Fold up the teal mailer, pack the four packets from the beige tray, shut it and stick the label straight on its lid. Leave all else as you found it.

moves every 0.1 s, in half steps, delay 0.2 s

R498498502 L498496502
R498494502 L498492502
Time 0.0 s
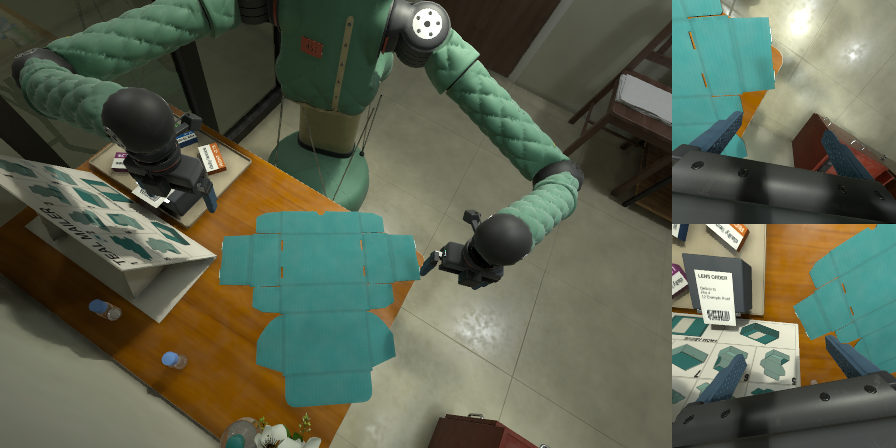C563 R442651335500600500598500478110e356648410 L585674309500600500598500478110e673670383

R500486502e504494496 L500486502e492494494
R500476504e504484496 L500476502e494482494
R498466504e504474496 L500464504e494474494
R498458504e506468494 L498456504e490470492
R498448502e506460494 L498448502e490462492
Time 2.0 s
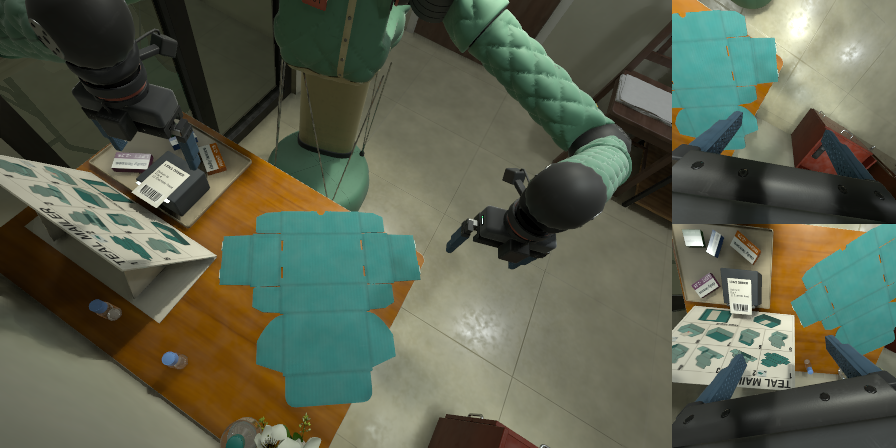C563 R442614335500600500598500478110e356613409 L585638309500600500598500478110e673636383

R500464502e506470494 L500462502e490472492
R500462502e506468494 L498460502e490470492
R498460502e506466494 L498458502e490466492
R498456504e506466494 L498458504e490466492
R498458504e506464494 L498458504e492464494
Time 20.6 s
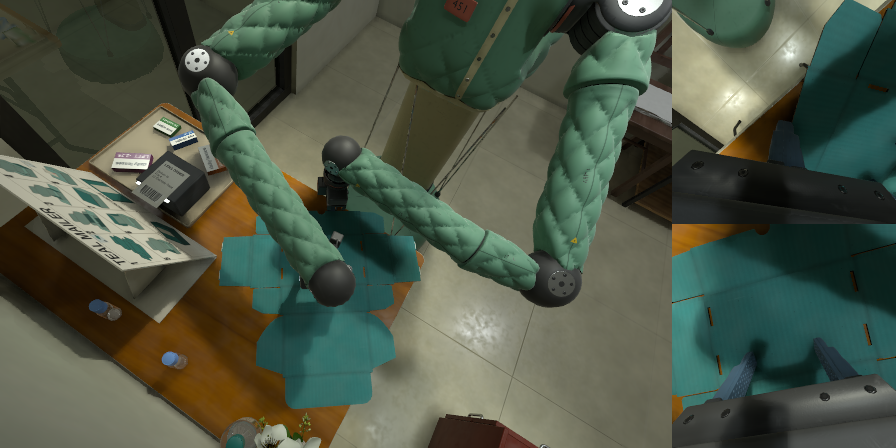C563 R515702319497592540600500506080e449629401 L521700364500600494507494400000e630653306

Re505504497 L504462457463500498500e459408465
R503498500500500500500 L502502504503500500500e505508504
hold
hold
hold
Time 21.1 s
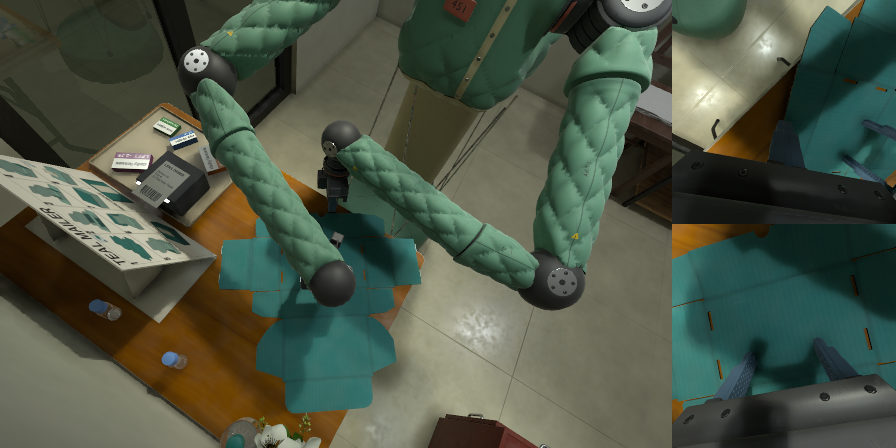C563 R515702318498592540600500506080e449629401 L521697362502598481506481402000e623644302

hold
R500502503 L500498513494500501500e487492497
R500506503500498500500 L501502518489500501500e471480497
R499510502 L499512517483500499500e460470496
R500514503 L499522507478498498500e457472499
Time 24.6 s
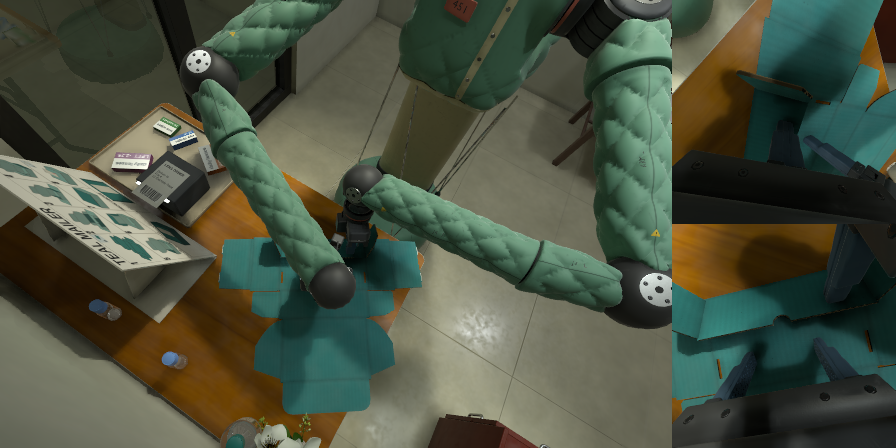C563 R515702318498591540600500506080e450629400 L533697332502595470506470405000e640618290

R476466530490510502500 L501436537514500501500e498476496
R459468560482524503500 L492452535520500501500e504494498
R451476576478530505500 L488468531526500500500e506508502
R449478577478532505500 L483476527528500500540
R448480574478532505500 L484482523529500503500
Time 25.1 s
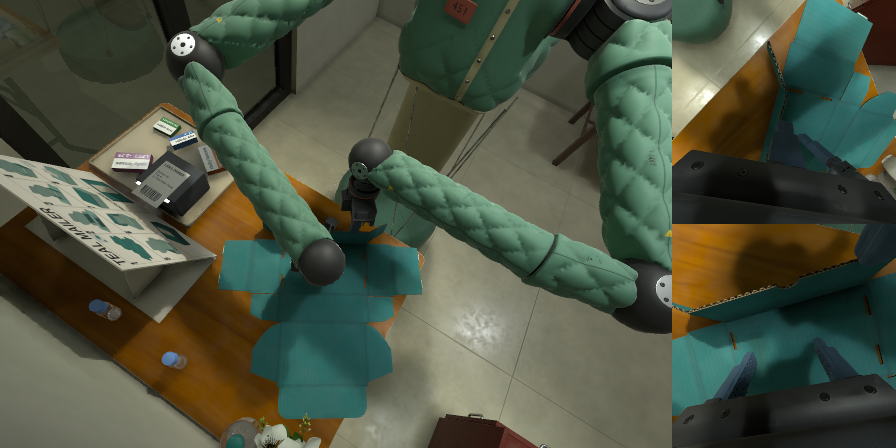C563 R509696325500595532600502494080e442627409 L533682340501598479506479402000e639613289

R451480571479532504500 L486486520526500503500
R452480572479532504500 L493490512517500501500
R453480575479532506500e458486610
R451480574479530506500e463482609
R455482569481528505500e471484605
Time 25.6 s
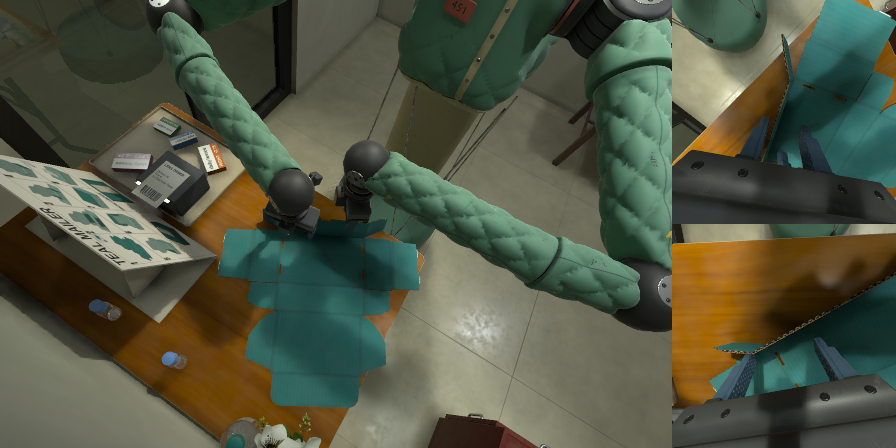C563 R496692343502599514594502467080e426624440 L529678345500600499507499400040e641615289

R473488543487518503500
R493494515
R503498500500502500500
hold
hold
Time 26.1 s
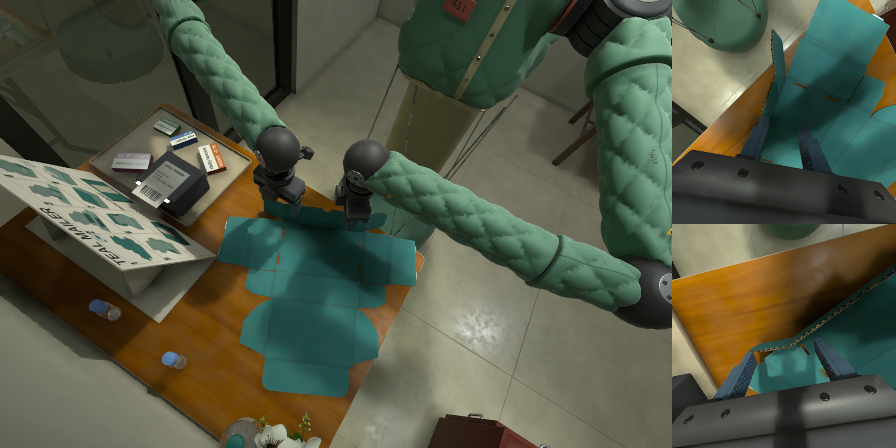C563 R487688357500600499586500449080e419620462 L529678345500600500507500400040e642616289

hold
hold
L502498504
R502498501
hold
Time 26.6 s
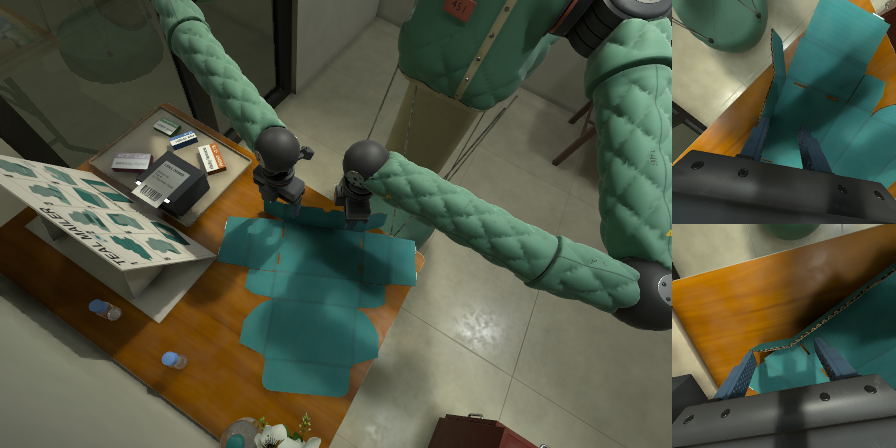C563 R487688357500600499586500449080e419620462 L529678345500600500506500400040e641616289

hold
hold
R493484487
R484468475
R486452479
R493448492
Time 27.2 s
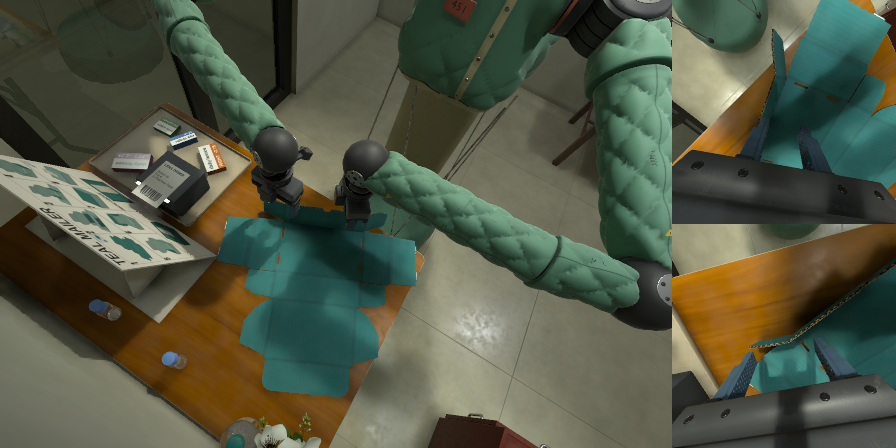C563 R486687356500600500586500449080e419620462 L529678345500600500507500400040e641616289

R497462500
L503498503
hold
hold
hold
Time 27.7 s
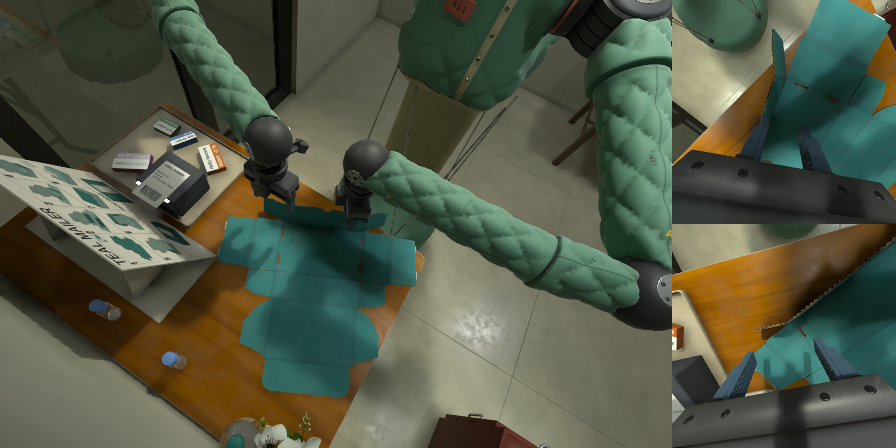C563 R484678353500600499586500449080e418616461 L529679346500600500507500400040e641616289

hold
L505504522500512500500
L510514542500522500500
L509534540500522500500
L506550525500514500500
L506566512500506500500
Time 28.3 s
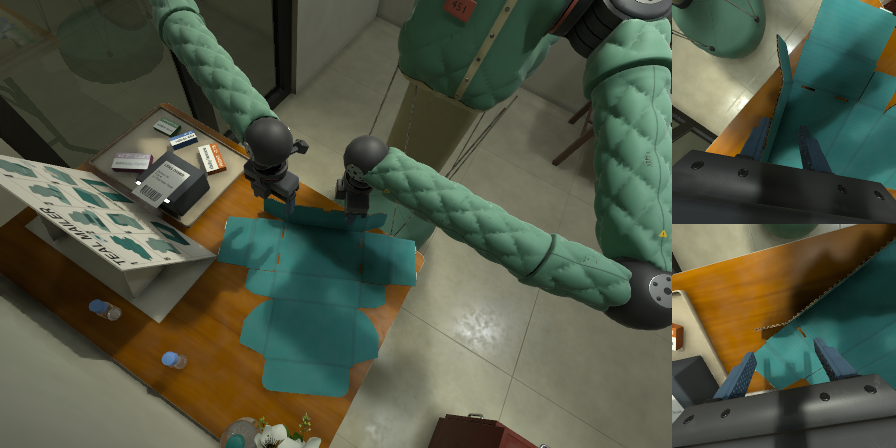C563 R484678353500600500586500449080e418617461 L530681351500600500497500400040e640617290

L504572501499502502460e502536510
L502552494
L502526491
L502508491
L502506491
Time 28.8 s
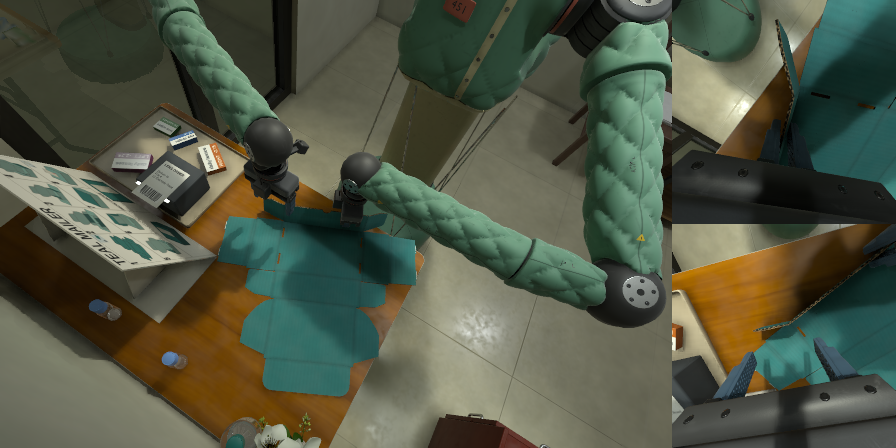C563 R484678353500600500586500449080e418617460 L530696352500600500492500400011e639625292

L502506491500500500500
hold
L501502493
L503500493
L509498502499502502500
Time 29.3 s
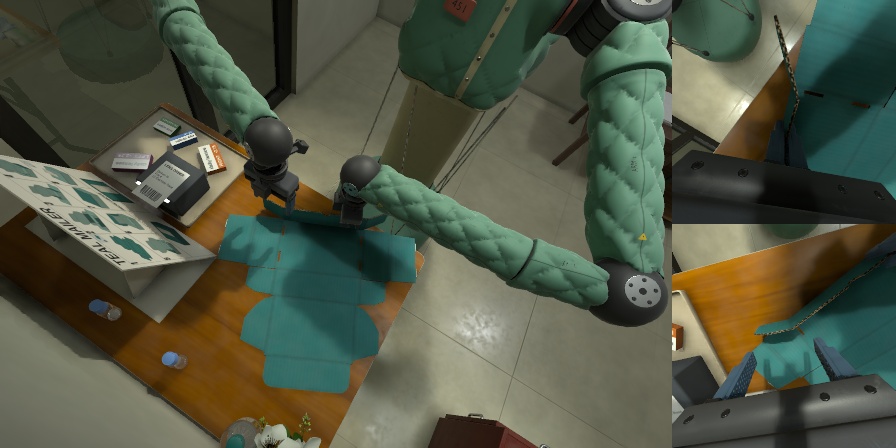C563 R484678353500600500586500449080e418617460 L530696351500600500492500400003e640625292

L514498511499504502500
L520498514500510500500
L524498514500516500500
L526498513500520500500
L521498512502520501500
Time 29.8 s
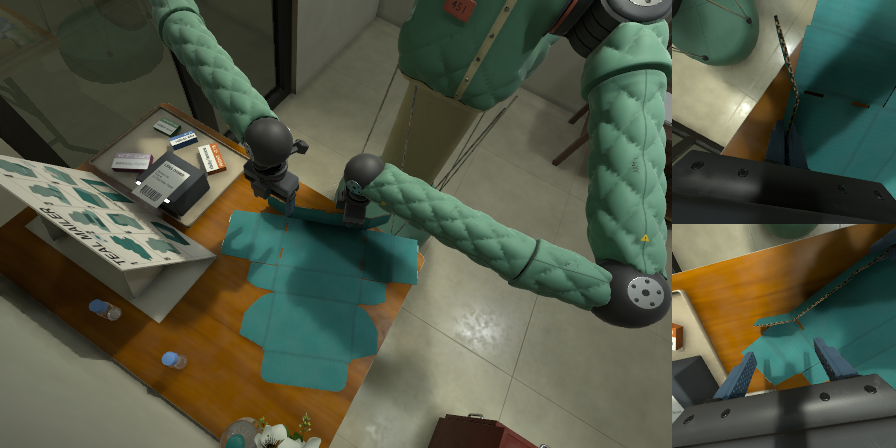C563 R484678353500600500586500449080e418617460 L533696352500600500487500401002e641624291

L515498510502520501500
L508498506500518500500
L502500501500518500500
L500498497500520500500
L498498496500520500500
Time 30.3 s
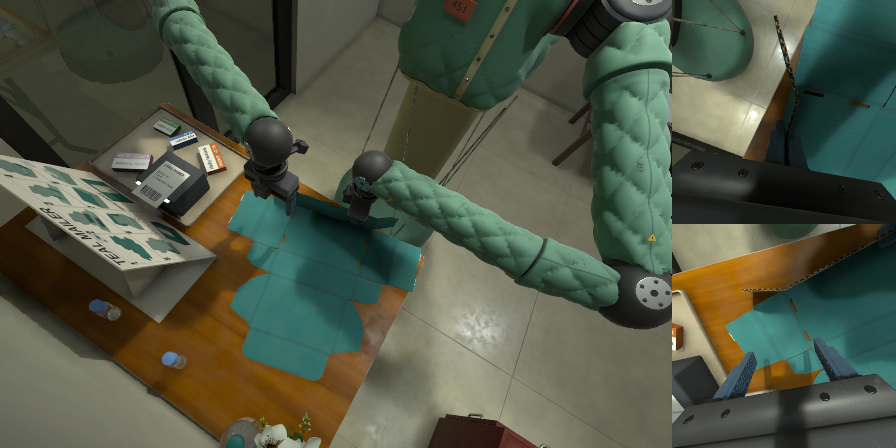C563 R484678353500600500586500449080e418617460 L536696354500600500469500405002e643623291

L497498495500520500500e493488497
L495498493500520500500
L495500493500518500500
L498502499500512500500
L502506501500506500538
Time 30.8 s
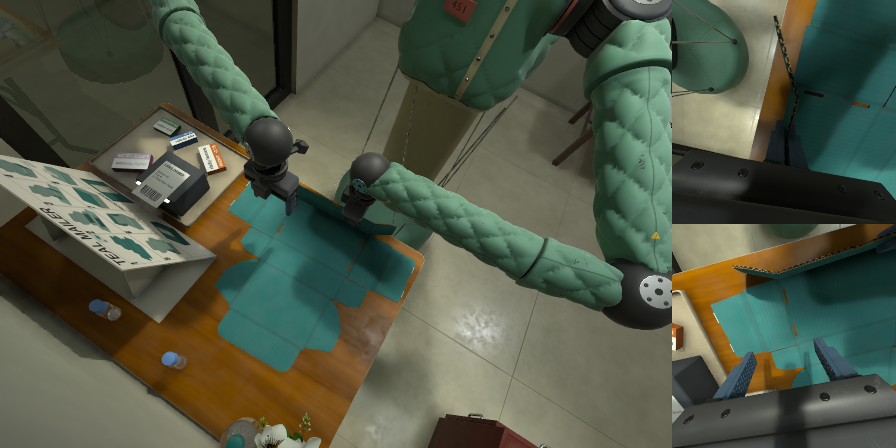C563 R484678353500600500586500449080e418617460 L535696353500600500452500412002e642620290

L505508504
L506508505
L508506509
R510498498503500500500 L507488511499500502500
R544504487513500493500 L507450511495500503500
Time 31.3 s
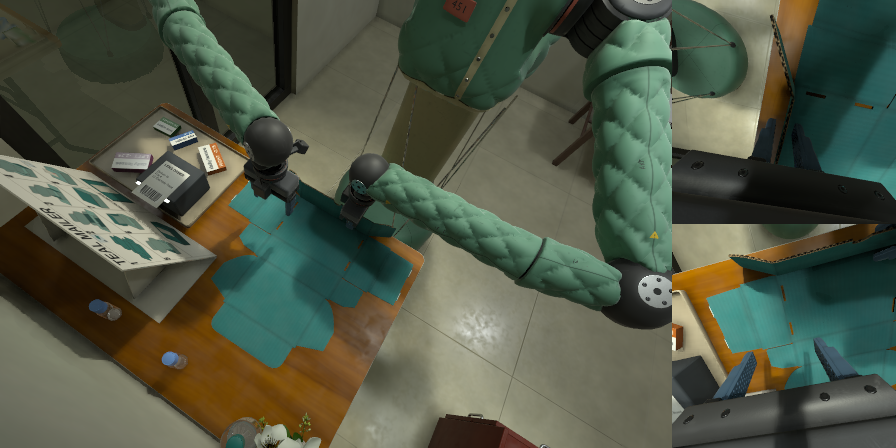C563 R484679353500600500586500449080e418617460 L535698353500600500449500414034e641620290

R581516473525500484500e528524402 L507416513489500507500
R592534459532498482500e540538383 L510420539487500510500
R583548451534498481500e550548384 L511446566484500510460
R566560450534500481500 L506494572480500512500
R550560453529500483500 L501524562477500512500
